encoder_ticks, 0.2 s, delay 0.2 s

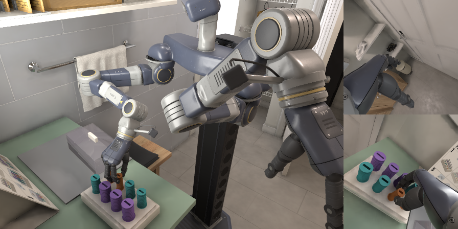R joints 20 85 -93 110 46 -78 80, 447 24 105, 3 4 -100, 96 26 4, 17, tips 15 31 124, 24 63 126, 6 63 125, -11 43 56, -22 42 51. L joints 9 112 46 62 -89 -101 -4, 420 547 455, -1 0 -100, -26 -97 0, 96, tips 15 12 123, 21 -106 124, 4 -106 125, -13 -107 122, -28 -104 102. Torso joints 578. Base. Camera 725 605 736, -57 -64 -51, -76 65 3
2271,3016,985,3299,2570,1159,2963,17,15,31,124,24,63,126,6,63,125,-11,43,56,-22,42,51,2147,3328,2572,2751,1030,896,1997,96,15,12,123,21,-106,124,4,-106,125,-13,-107,122,-28,-104,102,578,0,0,2048

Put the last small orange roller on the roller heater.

2271,3015,983,3298,2568,1160,2963,23,15,27,124,24,67,126,6,67,125,-11,43,55,-22,42,51,2147,3328,2572,2750,1030,896,1998,96,15,12,123,21,-106,124,4,-106,125,-13,-107,122,-28,-104,102,578,0,0,2048
